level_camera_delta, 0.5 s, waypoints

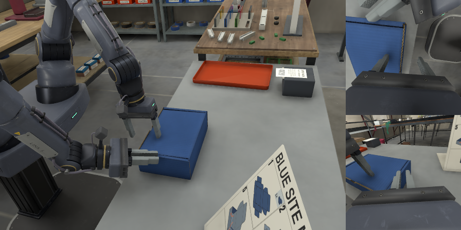R -104 532 569, 95 26 16, 16 1 -99, 13. L -140 538 687, 10 99 -3, -95 11 29, 80. Base. Camera 618, -5 57 82, 100 9 0

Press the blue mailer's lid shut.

R500505500499500502500 L530466529500500499493 B500500500
